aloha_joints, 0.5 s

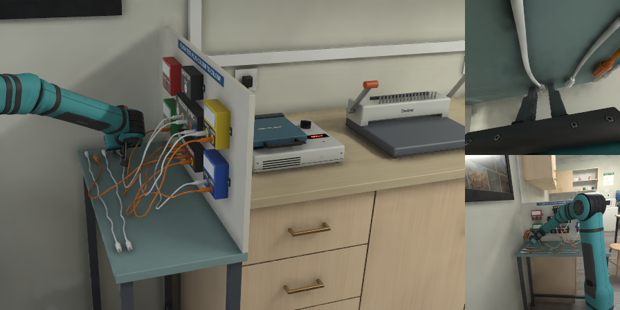R joints -3 5 113 60 51 -96, 736 188 15, 34 69 -64, -90 44 0, 21. Base. Camera -421 -1255 797, 71 58 -40, 65 -76 3
[-0.058, 0.080, 1.979, 1.041, 0.882, -1.679, 0.19, 0.000, 0.000, 0.000]

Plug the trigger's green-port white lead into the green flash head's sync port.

[-0.054, 0.074, 1.974, 1.032, 0.890, -1.669, 0.00, 0.000, 0.000, 0.000]
